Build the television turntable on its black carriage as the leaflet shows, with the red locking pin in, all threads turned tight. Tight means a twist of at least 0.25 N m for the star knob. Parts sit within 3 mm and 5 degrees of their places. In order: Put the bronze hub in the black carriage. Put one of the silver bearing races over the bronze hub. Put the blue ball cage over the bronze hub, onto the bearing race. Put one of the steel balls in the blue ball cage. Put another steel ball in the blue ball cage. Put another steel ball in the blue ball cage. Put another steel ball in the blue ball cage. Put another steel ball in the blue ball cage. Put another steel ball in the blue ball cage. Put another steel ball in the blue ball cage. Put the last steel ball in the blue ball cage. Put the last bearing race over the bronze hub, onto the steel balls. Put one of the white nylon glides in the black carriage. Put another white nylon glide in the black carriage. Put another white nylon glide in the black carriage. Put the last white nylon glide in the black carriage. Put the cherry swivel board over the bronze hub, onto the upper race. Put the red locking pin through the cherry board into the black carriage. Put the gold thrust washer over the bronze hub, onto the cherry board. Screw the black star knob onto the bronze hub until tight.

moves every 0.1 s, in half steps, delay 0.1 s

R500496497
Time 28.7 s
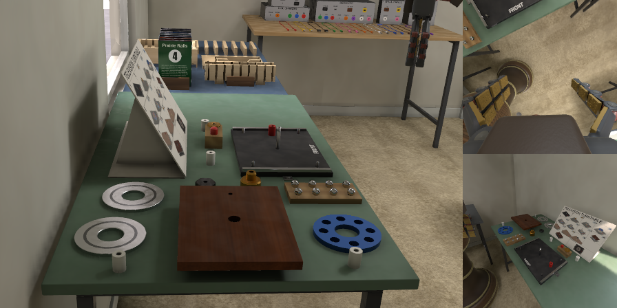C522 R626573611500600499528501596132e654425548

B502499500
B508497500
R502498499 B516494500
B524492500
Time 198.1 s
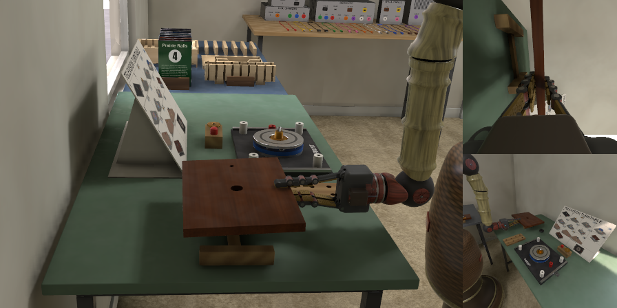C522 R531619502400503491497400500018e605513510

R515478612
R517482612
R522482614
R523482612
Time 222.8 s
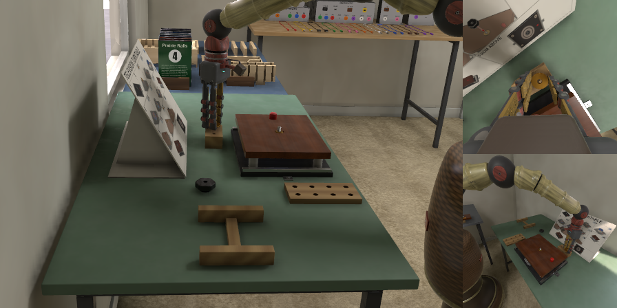C522 R492625625500600500548500588038e579518577

R521442490
R541452480
R565466468
R584478456
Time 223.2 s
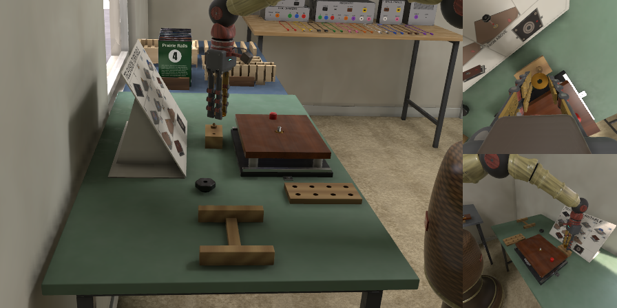C522 R498615623499600501548500588038e583509575

R597484450
R600484451
R600484451
R598486452
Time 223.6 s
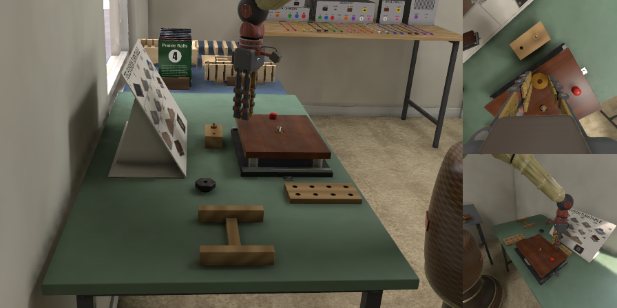C522 R518613613499600501548500588038e596492569

R593486454
R582488461
R559500473
R534514484
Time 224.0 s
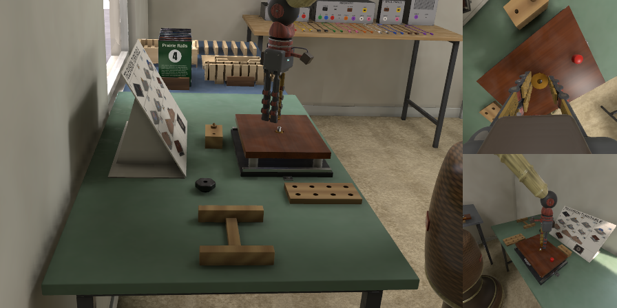C522 R536611604499600501548500588038e608480562

R513514494
hold
hold
hold
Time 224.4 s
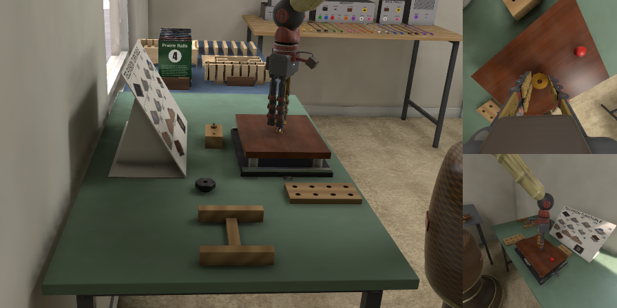C522 R538613603500600500548500588038e610479562

hold
hold
R503498500
hold
hold
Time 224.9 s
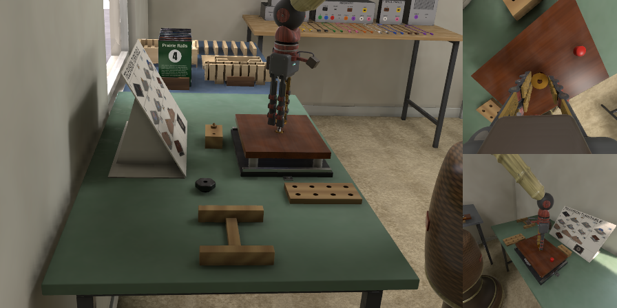C522 R538613603500600500548500588038e610479562

hold
R503506500
R501518502
R501520502
R501516502
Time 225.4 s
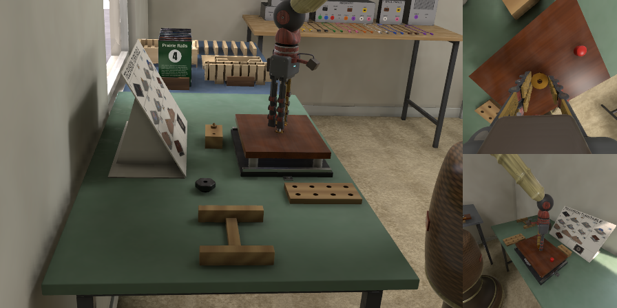C522 R538615603500600500548500588038e609480562

R501512502501500502500
R502510499
R502504499
hold
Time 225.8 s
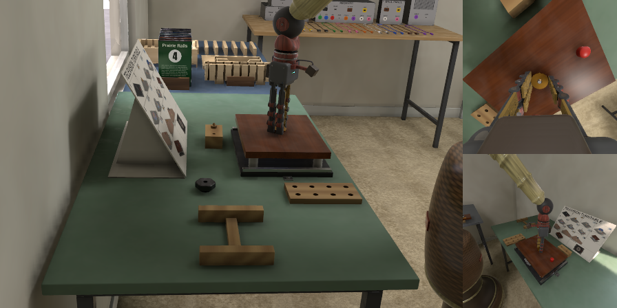C522 R538619603500600501548500588038e607482563

hold
R502498499500500500510
hold
hold
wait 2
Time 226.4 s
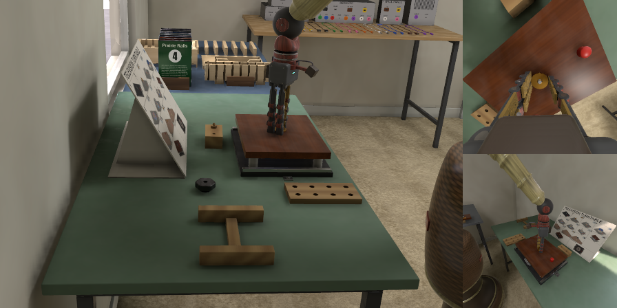C522 R538619603500600500548500588038e607482563

hold
hold
hold
hold
hold
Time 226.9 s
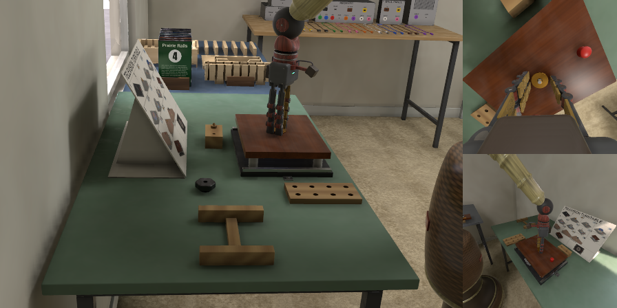C522 R538619603500600500548500588048e607482563

R500476497
R498456491500500500514
R487450479501494502500
R478466466500486500500
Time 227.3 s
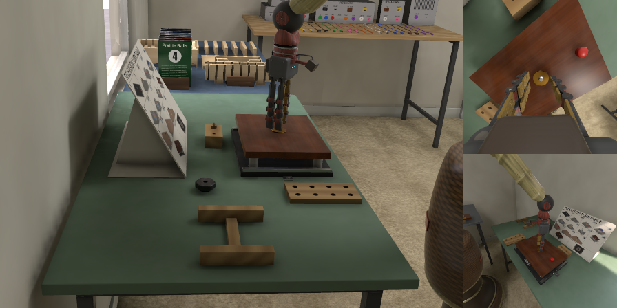C522 R537614602500600500548500588048e609480562

R460486447500478500500
R445500431500472500500
R438508419500468500500
R437508415500466500500
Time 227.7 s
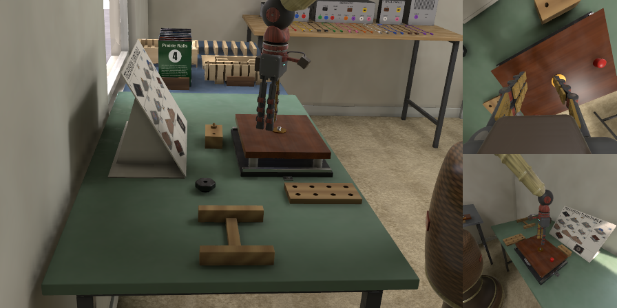C522 R528612591500600501532499595062e606479557

R437508415500466500500
R438508416498466501500
R438510416498466501500
R438510416498466501500
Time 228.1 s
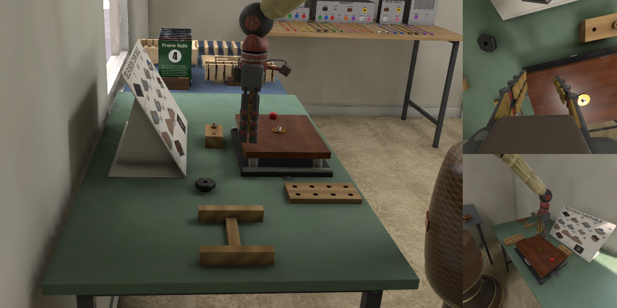C522 R514614573500600501508499600062e598484550

R438510416498466501500
R438508419498468501500
R438510419498468501500
R440512422498468501500
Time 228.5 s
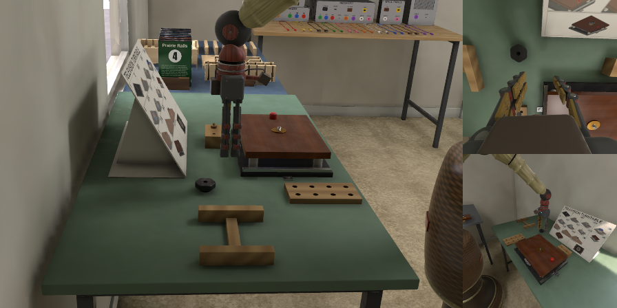C522 R501617555500600501484499599062e589490542

R450514433498472501500
R462518450498478501500
R481528472498486501500
R492534488
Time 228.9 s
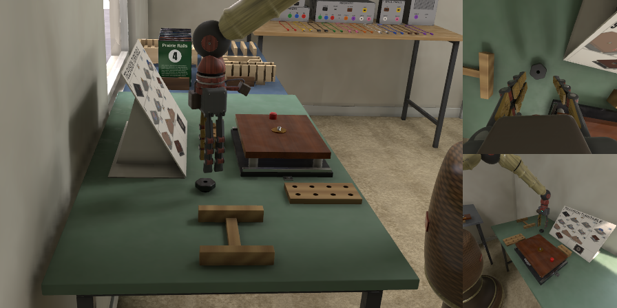C522 R490621542501600500465500594062e581497535

R500522497
hold
hold
hold
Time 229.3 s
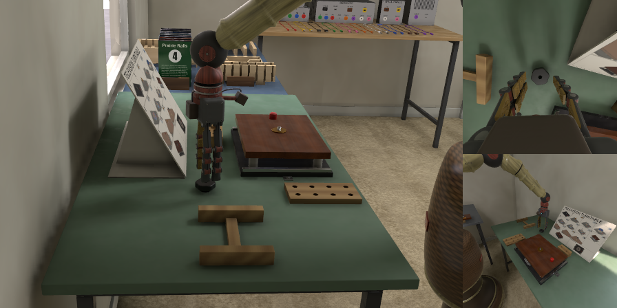C522 R490626541500600500464500593062e579501535

hold
hold
R501498504
hold
hold
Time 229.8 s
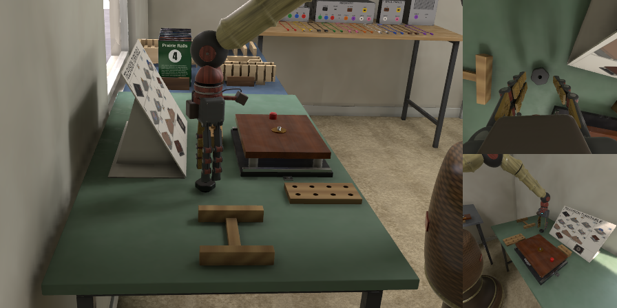C522 R490626541500600500464500593062e579501535

hold
R503510500
R501524502
R501536502
R501534502
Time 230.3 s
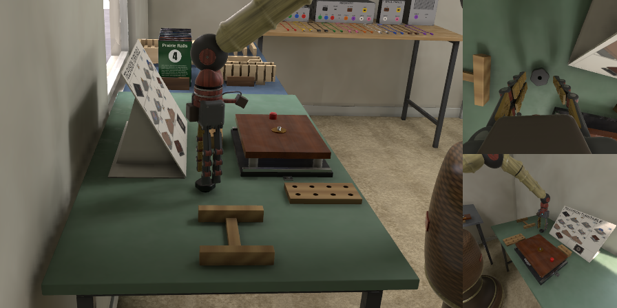C522 R490629541500600500464500593062e578502535

R504528502
R504516502
hold
R503500500
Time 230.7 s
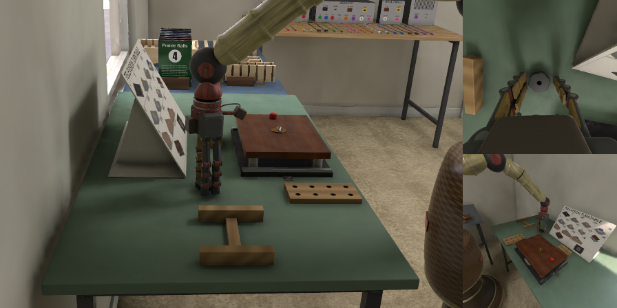C522 R490635542500600500464500593062e576506535

hold
R503496500500500500475
hold
hold
hold
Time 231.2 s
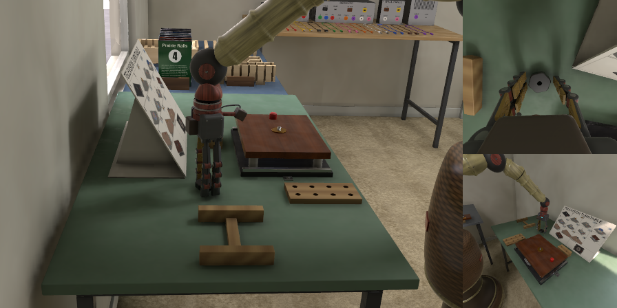C522 R490635541500600500464500593062e576506535

hold
hold
hold
hold
